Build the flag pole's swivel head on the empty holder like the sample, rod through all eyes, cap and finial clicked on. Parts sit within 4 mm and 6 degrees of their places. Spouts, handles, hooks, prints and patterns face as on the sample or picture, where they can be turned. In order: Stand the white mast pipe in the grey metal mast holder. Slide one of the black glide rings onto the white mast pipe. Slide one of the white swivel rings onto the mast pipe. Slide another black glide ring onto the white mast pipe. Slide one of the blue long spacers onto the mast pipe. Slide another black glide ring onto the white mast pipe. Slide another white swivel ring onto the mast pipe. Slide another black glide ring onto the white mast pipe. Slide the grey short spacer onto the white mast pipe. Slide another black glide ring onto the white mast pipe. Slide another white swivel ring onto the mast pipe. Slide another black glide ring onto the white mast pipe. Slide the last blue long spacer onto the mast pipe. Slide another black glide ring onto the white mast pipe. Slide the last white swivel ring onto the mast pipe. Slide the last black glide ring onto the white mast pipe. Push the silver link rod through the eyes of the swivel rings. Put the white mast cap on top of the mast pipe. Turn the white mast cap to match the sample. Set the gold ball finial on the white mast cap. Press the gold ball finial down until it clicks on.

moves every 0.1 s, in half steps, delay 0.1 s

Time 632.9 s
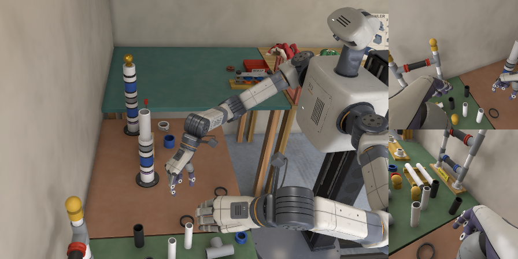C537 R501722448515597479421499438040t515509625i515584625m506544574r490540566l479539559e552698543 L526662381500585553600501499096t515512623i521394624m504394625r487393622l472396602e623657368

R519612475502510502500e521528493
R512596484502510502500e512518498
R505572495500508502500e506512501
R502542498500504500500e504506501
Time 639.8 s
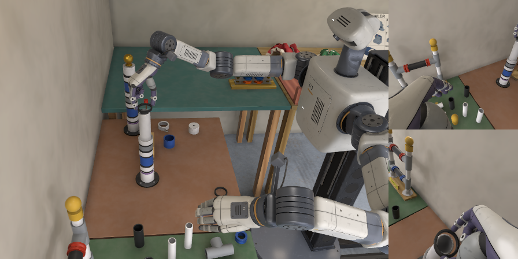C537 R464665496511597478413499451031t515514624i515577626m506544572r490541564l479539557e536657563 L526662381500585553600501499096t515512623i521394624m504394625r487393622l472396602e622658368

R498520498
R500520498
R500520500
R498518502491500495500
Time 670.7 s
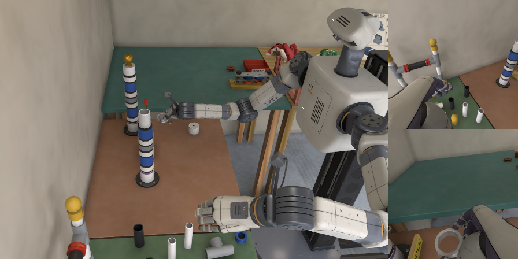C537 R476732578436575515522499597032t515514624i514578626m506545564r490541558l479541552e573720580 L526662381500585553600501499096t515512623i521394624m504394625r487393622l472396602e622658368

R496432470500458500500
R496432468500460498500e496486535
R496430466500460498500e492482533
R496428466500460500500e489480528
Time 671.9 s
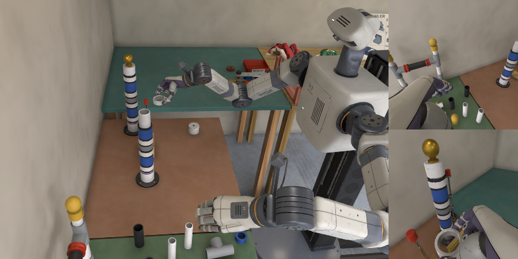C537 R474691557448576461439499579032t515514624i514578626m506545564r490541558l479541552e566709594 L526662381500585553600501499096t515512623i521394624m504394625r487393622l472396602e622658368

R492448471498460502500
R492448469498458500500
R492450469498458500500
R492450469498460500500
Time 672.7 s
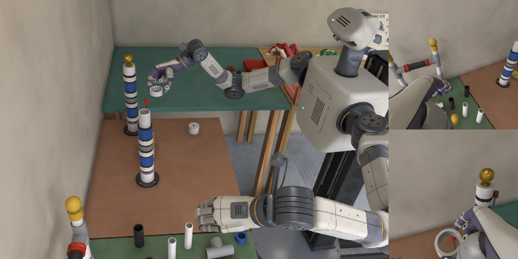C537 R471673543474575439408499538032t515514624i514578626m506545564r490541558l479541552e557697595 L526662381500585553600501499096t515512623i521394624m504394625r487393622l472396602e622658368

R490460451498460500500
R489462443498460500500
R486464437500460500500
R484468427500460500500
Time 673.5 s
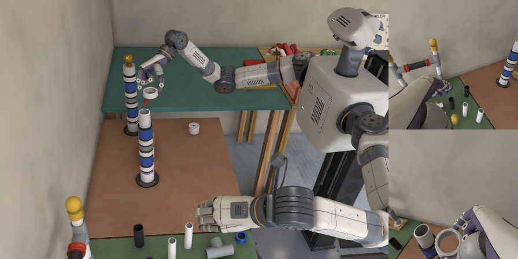C537 R466661512514575435402500479032t515514624i514578626m506545564r490541558l479541552e542680576 L526662381500585553600501499096t515512623i521394624m504394625r487393622l472396602e622658368

R481496404500460500500
R483502419500462502500
R488508439498464502500
R491508463498470500500e489450465
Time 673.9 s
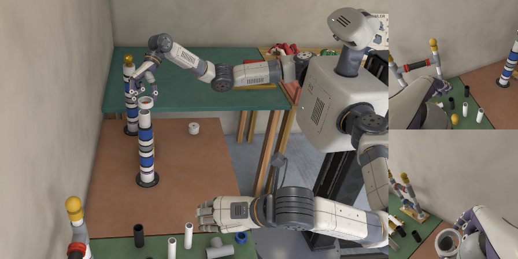C537 R464661497529575440410499456032t515514624i514578626m506545564r490541558l479541552e538669563 L526662380500585553600501499096t515512623i521394624m504394625r487393622l472396602e622658368

R494506483500478500500
R497502496500486500500
R500502500
hold
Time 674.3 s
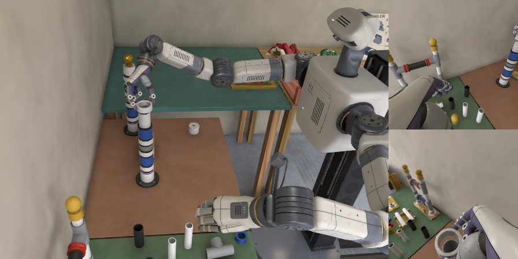C537 R464662495536574444416499446032t515514624i514578626m506545564r490541558l479541552e537663559 L526662381500585553600501499096t515512623i521394624m504394625r487393622l472396602e622658368

hold
R500500500
R500502500
R498510500
R498518502
R498522502
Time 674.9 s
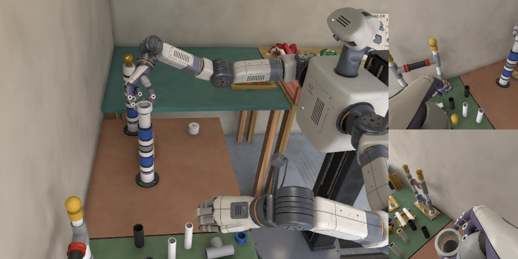C537 R464664495535575443416499446032t515514624i514578626m506545564r490541558l479541552e537664559 L526662381500585553600501499096t515512623i521394624m504394625r487393622l472396602e622658368

R498520500
R500522500
R500528500
R500544500504500503500
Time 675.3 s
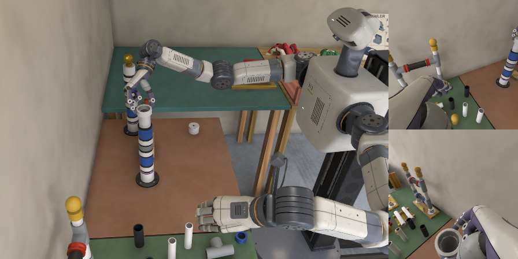C537 R463669496535574443416499446032t515514624i514578626m506545564r490541558l479541552e537667560 L526662381500585553600501499096t515512623i521394624m504394625r487393622l472396602e622658368

R500554500507500505500
R502550500
R500536500502500502500t500506499i501494499r500501500
R500518502t500502500i500498500
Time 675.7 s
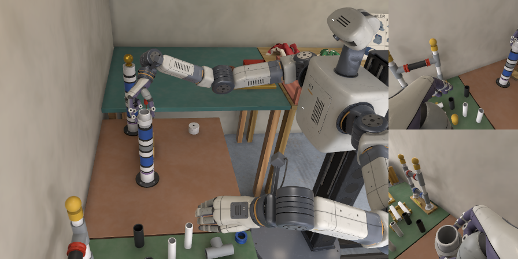C537 R463678496534577446416499446032t515513624i515578625m506545564r490541558l479541552e538673561 L526662381500585553600501499096t515512623i521394624m504394625r487393622l472396602e622658368

Rt500499500i500501500r500499500
Rt500497500i500503500r500499500
R500500500t500496500i500504500
hold
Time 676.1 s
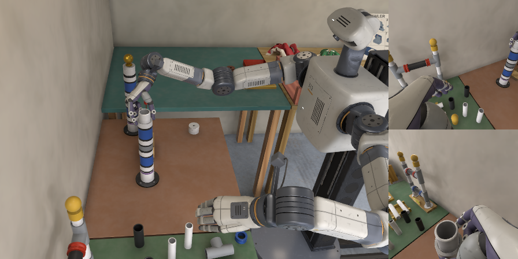C537 R463679496533577446416499446036t515511624i514580625m506545564r490541558l479541552e539674561 L526662381500585553600501499096t515512623i521394624m504394625r487393622l472396602e622658368

Rt500499500i500503500m500499504r500500502l500499502
Rt500501500m500500506r500499504l500498503
Ri500501500m500500506l501498503
Rm500500506r500498503l501498503
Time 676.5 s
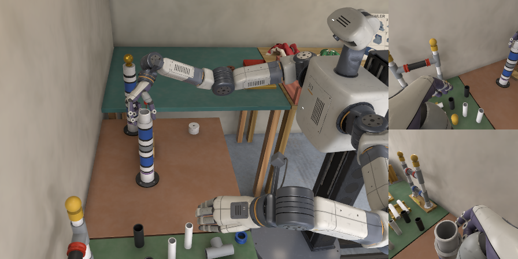C537 R463679496533577446416499446039t515510624i514583625m506544569r490540561l478540555e539674561 L526662381500585553600501499096t515512623i521394624m504394625r487393622l472396602e622658368

Rr500500502l501499503
Rr500500502l500500502
Rm500500501r500500502l500500502
Rm500500501r500500502
R498494502t500498500i500501500
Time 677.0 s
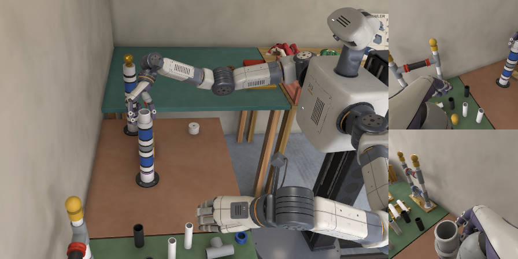C537 R463679496533577446416499446038t515510624i514583626m506544574r490539564l479538558e539674561 L526662381500585553600501499096t515512623i521394624m504394625r487393622l472396602e622658368

R495484509502500502500r500501501l500501501
R492464515506498503500r500501501
R490444519511498507500i501501500
R497430510513500508500
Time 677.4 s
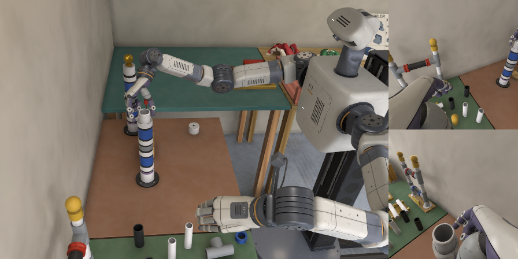C537 R462673498532580449416499446040t515509624i515584626m506544574r490540566l478539559e537668561 L526662381500585553600501499096t515512623i521394624m504394625r487393622l472396602e622658368

R513432494515504510500
R537444475518506512500
R561464460520504512500
R578492449518502512500
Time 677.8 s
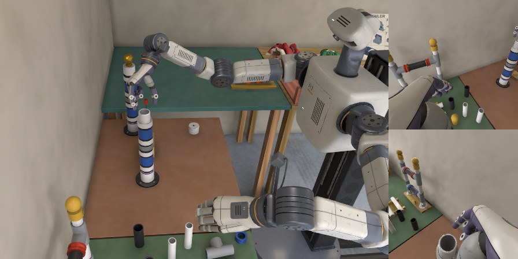C537 R468662495524588458415499448041t515509624i515585626m506544574r490540566l478539559e537665561 L526662381500585553600501499096t515512623i521394624m504394625r487393622l472396602e622658368

R588518446515498508500
R590542446511494507500e513556506
R586554448509494505500
R580564451506494503500
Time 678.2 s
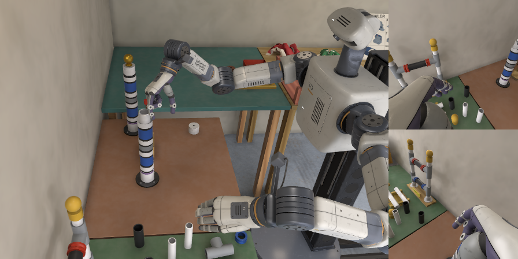C537 R485669485520592467416498446041t515509624i515585626m506544574r490540566l478539559e539676562 L526662381500585553600501499096t515512623i521394624m504394625r487393622l472396602e623657368

R578570451506496503500
R572574452504496501500
R572576452504496501500
R568578453504496501500e517538510
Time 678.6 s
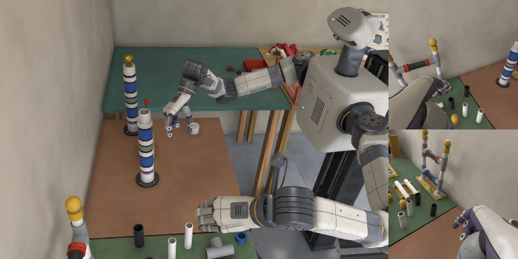C537 R500683475519594471417499444041t515509624i515585626m506544574r490540566l478539559e544688561 L526662381500585553600501499096t515512623i521394624m504394625r487393622l472396602e623657368

R567580455504498503500e516532512
R565584457504498503500e519538504
R565582455504498501500
R563584454504498501500
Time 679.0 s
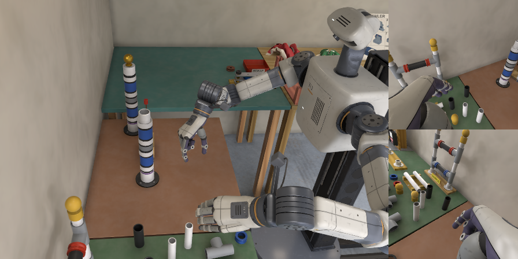C537 R515702465517595474418499443041t515509624i515585626m506544574r490540566l478539559e548696562 L526662381500585553600501499096t515512623i521394624m504394625r487393622l472396602e622658368

R563584455
R561586458502500502500
R559586458503500504500
R559590458504500503500
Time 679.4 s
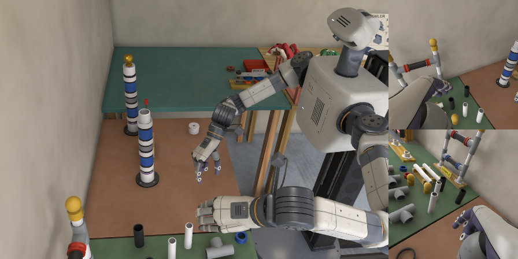C537 R525717458516596476418499443041t515509624i515585626m506544574r490540566l478539559e555706558 L526662381500585553600501499096t515512623i521394624m504394625r487393622l472396602e622658368

R557590458504500503500
R552590463504502501500
R546588466502502502500
R535578475502502502500e531526488
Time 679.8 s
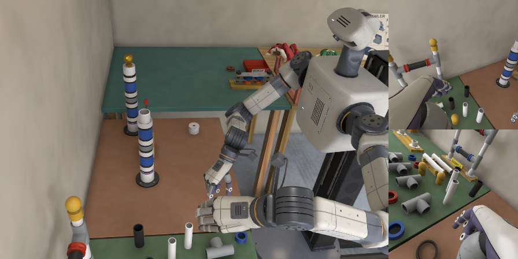C537 R537737450514597479418499443041t515509624i515585626m506544574r490540566l478539559e562714554 L526662381500585553600501499096t515512623i521394624m504394625r487393622l472396602e622658368

R524560483502504502500e521518493
R511536492
R504518497
hold
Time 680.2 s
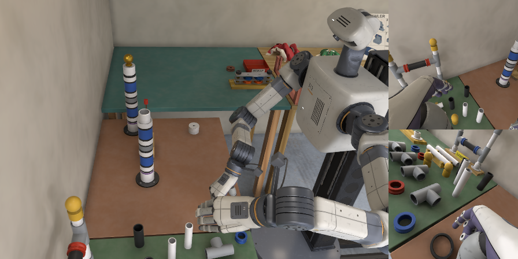C537 R539744448513597479417499445041t515509624i515585626m506544574r490540566l478539559e565716553 L526662381500585553600501499096t515512623i521394624m504394625r487393622l472396602e622658368

hold
hold
R502514500t501503500i500498500
R504530497500498500500t501507500i500493500m500500498r500500498l500500499
R504536497t500502500i500498500m500499500r500499500l501500500
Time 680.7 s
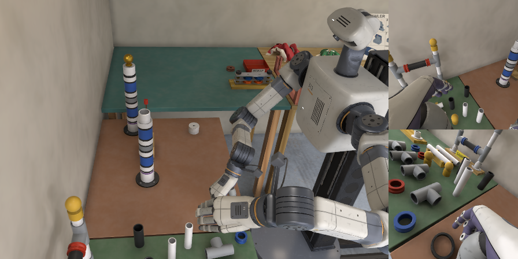C537 R540746448513597479417499444037t515511624i515583626m506544574r490540566l478539559e566717553 L526662381500585553600501499096t515512623i521394624m504394625r487393622l472396602e622658368

R502530498t500506500i500494500m500500499r500500499l501500499
R500516500t500499500i500501500m500500501r500500501l500500501
hold
Rt500497500
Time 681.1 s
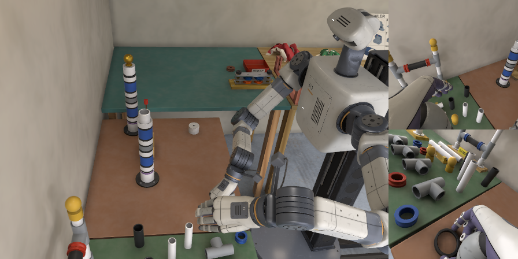C537 R540750448513597479417499444033t515513624i515580626m506544574r490540566l479539560e568718553 L526662381500585553600501499096t515512623i521394624m504394625r487393622l472396602e622658368

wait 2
Rt500505500i500495500
R500502500
Ri500495500
Rt499500500i500499500
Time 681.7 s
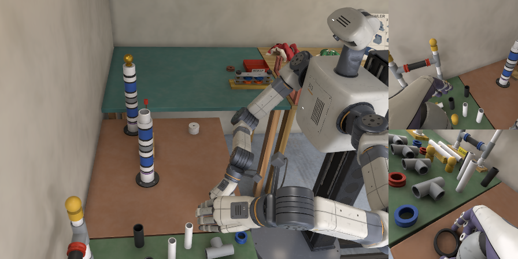C537 R540750448513597479417499444031t516514624i515577626m506544574r490540566l478539560e568718553 L526662381500585553600501499096t515512623i521394624m504394625r487393622l472396602e622658368

Rt500503500i500497500m500500499r500500499l501500499
Rm500500498r500500498l501500498
Rm500500497
Rt500504499i500497499r500501498l500500498
hold
Rm500500499
Rr500500499
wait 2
R500500500
R500496500t499503500
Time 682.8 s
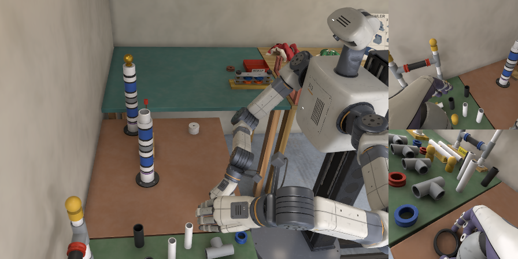C537 R540750448513597479417499444030t516514624i515576625m506544570r490541563l479539557e568718553 L526662381500585553600501499096t515512623i521394624m504394625r487393622l472396602e622658368

R496484501i500498500
R489468506500502502500m500500501r500500501
R474444516
R459426528500502500500
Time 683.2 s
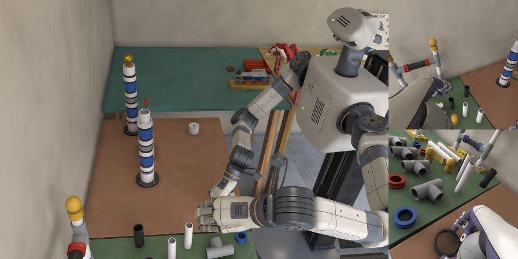C537 R538746448512597480417499444030t515515624i515577625m506544571r490541563l479539557e566717553 L526662381500585553600501499096t515512623i521394624m504394625r487393622l472396602e622658368

R444414536500502500500l500500501
R440414538e454456520
R436412539
R436412539
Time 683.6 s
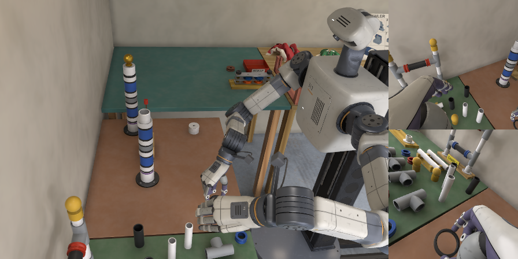C537 R528730455512597479416499445030t515515624i515577625m506544571r490541564l479539558e557709557 L526662381500585553600501499096t515512623i521394624m504394625r487393622l472396602e622658368

R435412541m500500501
R436414539t501502500
R438412538502502500500
R440410538
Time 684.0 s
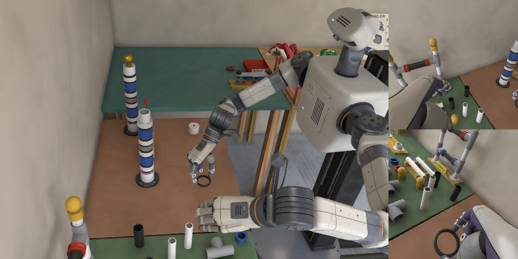C537 R513710464512597480416499446031t515515624i515577625m506544572r490541564l479539558e550699560 L526662381500585553600501499096t515512623i521394624m504394625r487393622l472396602e622658368

R440408536500502500500
R440410536
R440410536500502500500
R440408536
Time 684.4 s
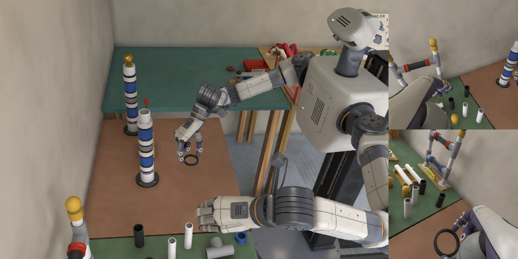C537 R501692472512597479416499447031t515515624i515577625m506544572r490541564l479539558e544688561 L526662381500585553600501499096t515512623i521394624m504394625r487393622l472396602e622658368

R440408536500502500500
R438410536500502500500
R436414539500504500500
R431418543
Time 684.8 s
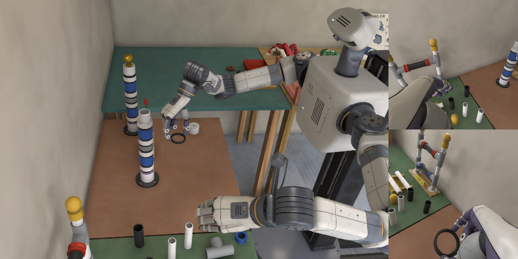C537 R491676478512597479415499447031t515515624i515577625m506544572r490541564l479539558e539675560 L526662381500585553600501499096t515512623i521394624m504394625r487393622l472396602e622658368

R426430548
R418444553500502502500
R416466555500504502500
R419482557
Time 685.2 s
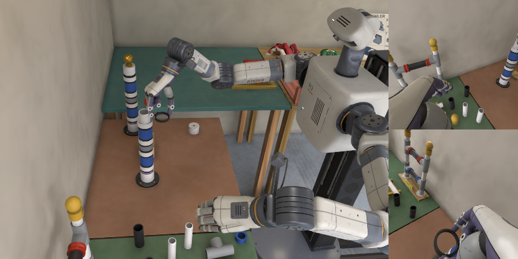C537 R475663488511597479414499449031t515515624i515577625m506544572r490541564l479539558e537662560 L526662381500585553600501499096t515512623i521394624m504394625r487393622l472396602e622658368

R437500545
R459512530500504500500
R479512513
R493506505
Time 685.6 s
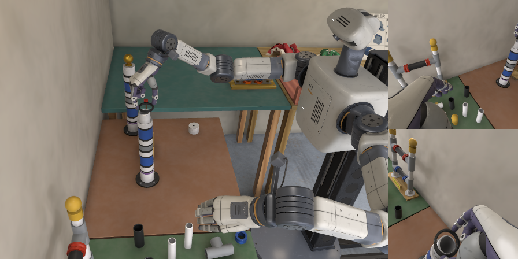C537 R464663496511597479413499451031t515515624i515577625m506544572r490541564l479539558e536659560 L526662381500585553600501499096t515512623i521394624m504394625r487393622l472396602e622658368

hold
hold
hold
R500510498
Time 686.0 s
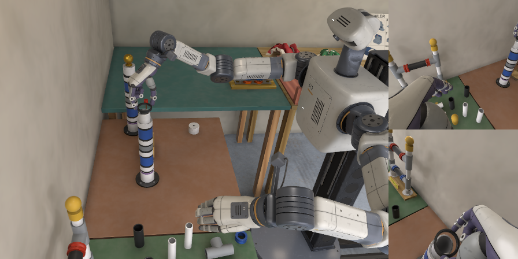C537 R464663496511597479413499451031t515515624i515577625m506544572r490541564l479539558e536659560 L526662381500585553600501499096t515512623i521394624m504394625r487393622l472396602e622658368

R498518498
R498522498
R498520500498500500500t499502500
R500520500e502512512
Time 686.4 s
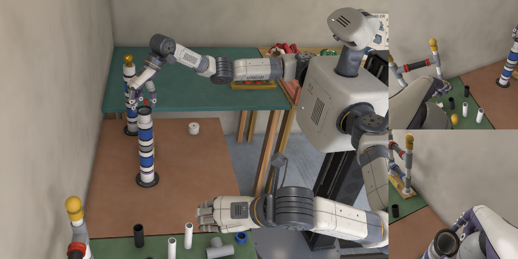C537 R463667495511597479413499451031t515514624i515577625m506544572r490541564l479539558e536662560 L526662381500585553600501499096t515512623i521394624m504394625r487393622l472396602e622658368

R500520502496500499500
R500514502489500493500
R498512502478498489500
R497512504472500484500
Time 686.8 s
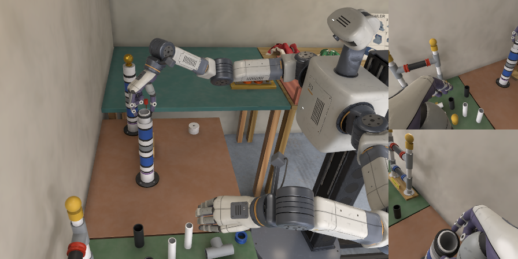C537 R463670495515595471413499451031t514514624i515577625m506544572r490541564l479539558e537664562 L526662381500585553600501499096t515512623i521394624m504394625r487393622l472396602e622658368

R495516507467500482500
R497518506467500482500
R499520506472500486500
R498520502483500490500
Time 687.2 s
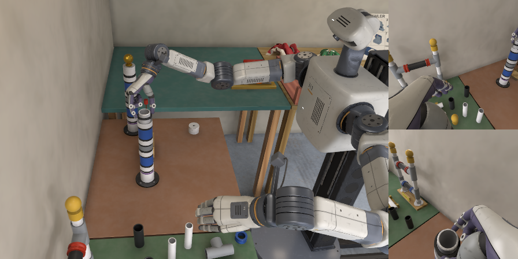C537 R463673496526583451413498451031t514514624i515577625m506544572r490541564l479539558e538670564 L526662381500585553600501499096t515512623i521394624m504394625r487393622l472396602e622658368

R498520500i500499500
R500514498498500498500t500501500
Rt500499500i500501500
Rt500496500i500503500
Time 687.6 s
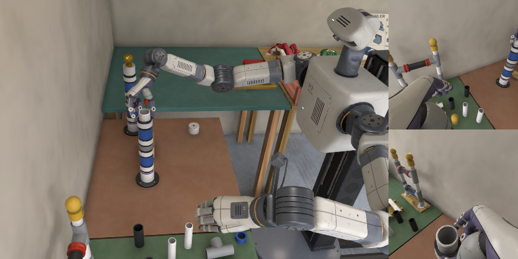C537 R463676496527582449413499451031t514514624i515577625m506544572r490541564l479539558e538672564 L526662381500585553600501499096t515512623i521394624m504394625r487393622l472396602e622658368

Ri500504500
Rt500498500i500504500
Rm500500501r500500501l500500501
Rr500500502
Rt501501500m500500502l500500501
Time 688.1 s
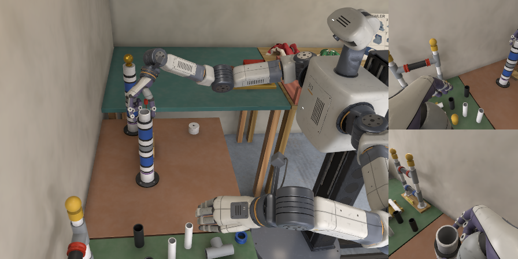C537 R463675496527582449413499451036t515512624i515582625m506544574r490541565l478539559e538672564 L526662381500585553600501499096t515512623i521394624m504394625r487393622l472396602e622658368

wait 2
R497492510t500510500i500495500l501500501
R495484523500504498500
R492480547497510496500t500504500i500495500
R493482571496518497500t500503500i500495500
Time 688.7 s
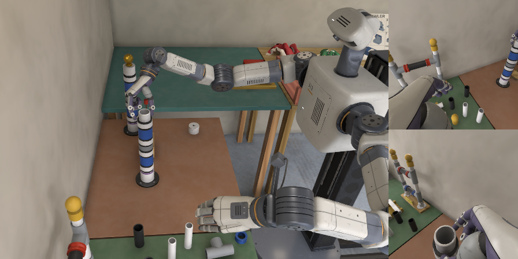C537 R462673500526581448411499454026t515520624i515577625m506544574r490541566l479539560e538671566 L526662380500585553600501499096t515512623i521394624m504394625r487393622l472396602e622658368

R494490594496526499500t500502500i500495500
R496496605494532499500t500501500i500497500
R496504611492536497500t501511498i502489498m500500498r500500499l500500498
R496510611492536497500t501505499i501494499m500500499r500499500l500500499
